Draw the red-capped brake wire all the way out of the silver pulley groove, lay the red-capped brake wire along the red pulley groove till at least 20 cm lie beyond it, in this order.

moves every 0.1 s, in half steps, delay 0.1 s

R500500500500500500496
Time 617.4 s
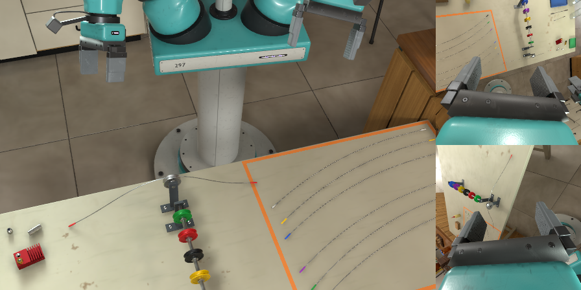C551 R447699452494581442435541564094 L553657428481581444402485512094

R508504494
R522512487501500498491
R538520475504500495500
R553526464505502497491
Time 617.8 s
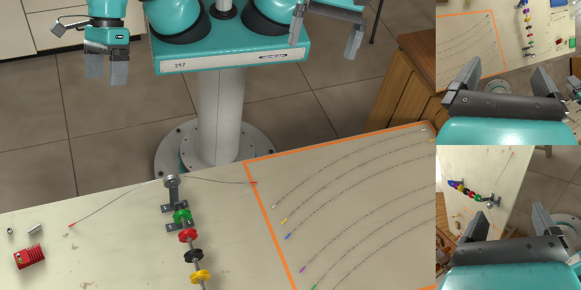C551 R451701449495582443435541564083 L553657428481581444402485512094

R568536453505504497500
R578540451504504498490
R582542447503506497500
R583542445500508497490
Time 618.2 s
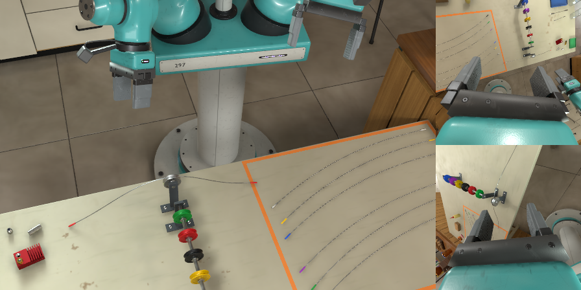C551 R467710439495584446438540568064 L553657428481581444402485512094

R580544445498508499500
R579544447497510500490
R576548447497512500500
R575554449497512500495
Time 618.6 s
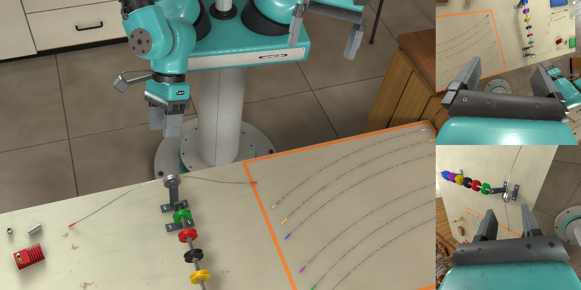C551 R484720427491583445444541572045 L553657428481581444402485512094

R565558456497512500500
R552560466497512500500
R534554477499508502500
R518542489502504501500
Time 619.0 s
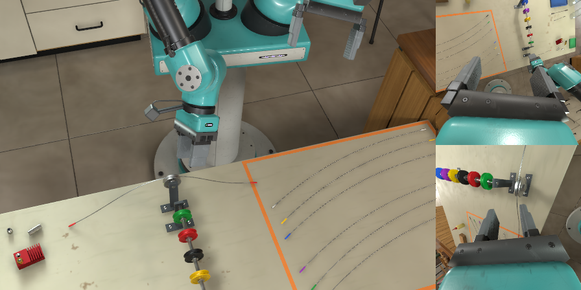C551 R495732419486582445450542576041 L553657428481581444402485512094

R505526497
R500512500
hold
R500500500
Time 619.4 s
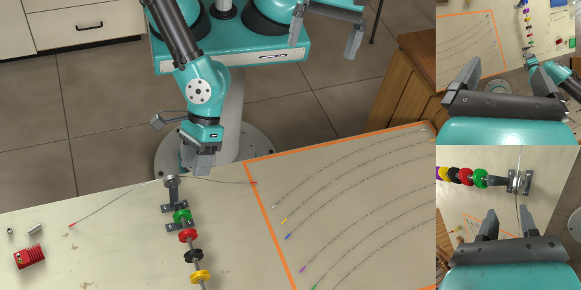C551 R496736418485583446450541576041 L553657428481581444402485512094

R500500500500500500497
R500510500
R497526500500500500493
R496538499
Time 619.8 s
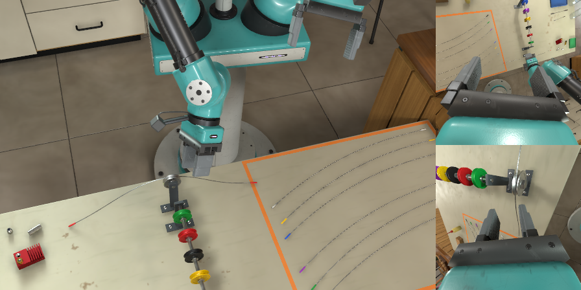C551 R496739418485583446450541576032 L553657428481581444402485512094

R497542497500500500492
R500538494
R501532493
R502522494
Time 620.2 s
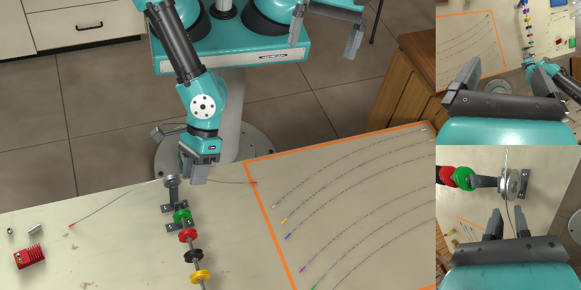C551 R496747417485583446450541576024 L553657428481581444402485512094

hold
hold
R500500500501502498476
hold
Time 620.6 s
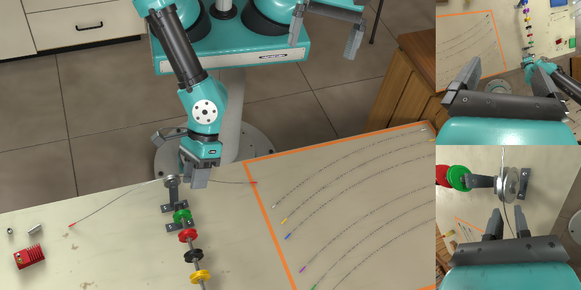C551 R496748417485583446451541577019 L553657428481581444402485512094

R500500500500500500500
hold
hold
hold
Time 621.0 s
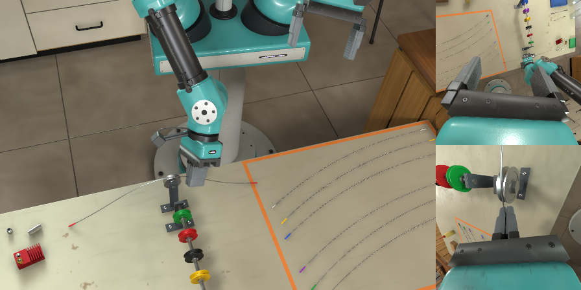C551 R496748417485583446451541577000 L553657428481581444402485512094

hold
hold
R500488500
R498472499
R501456496
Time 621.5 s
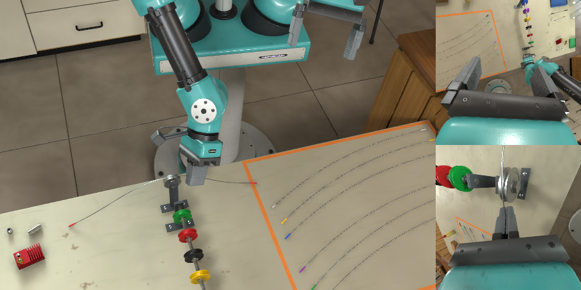C551 R496745417485583446451541577000 L553657428481581444402485512094

R505450488
R508456475
R510468458
R519484439497498500500
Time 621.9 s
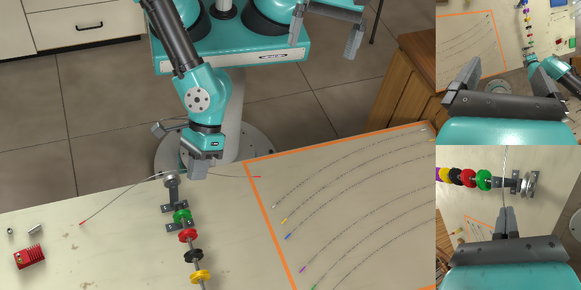C551 R497736412485583446451541577000 L553657428481581444402485512094

R525494426
R527500418496498499500
R527500415
R525506423496498499500
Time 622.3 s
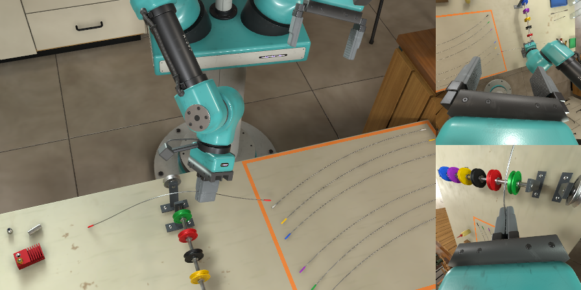C551 R503735394486582444450543575000 L553657428481581444402485512094

R521514433
R515522449
R509526468498498499500
R505524483
